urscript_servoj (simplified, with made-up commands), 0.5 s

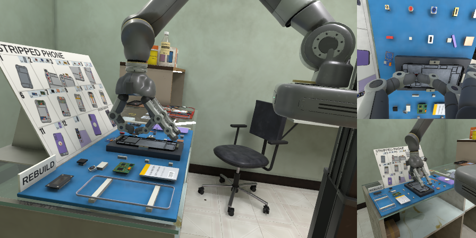R joints 4 42 33 109 -45 48 -159, 531 195 50, -3 -1 -100, -97 -26 3, 1, tips 0 -13 158, 30 122 160, 0 11 160, -30 122 160. Torso joints 907. Base. Camera 192 749 240, 34 -92 -21, -93 -37 10
servoj([0.0728, 0.7302, 0.5748, 1.9001, -0.7938, 0.8304, -2.7718])
rq_move(253)
set_thumb([0.000, -0.013, 0.158])
set_index([0.030, 0.122, 0.160])
set_middle([0.000, 0.011, 0.160])
set_ring([-0.030, 0.122, 0.160])
set_torso([0.907])
set_base([0.000, 0.000, 0.0000])

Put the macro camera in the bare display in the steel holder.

servoj([-0.0041, 0.7368, 0.5787, 1.9016, -0.7970, 0.8237, -2.6860])
rq_move(255)
set_thumb([0.000, -0.012, 0.157])
set_index([0.030, 0.122, 0.159])
set_middle([0.000, 0.009, 0.160])
set_ring([-0.030, 0.122, 0.159])
set_base([0.000, 0.000, -0.0003])
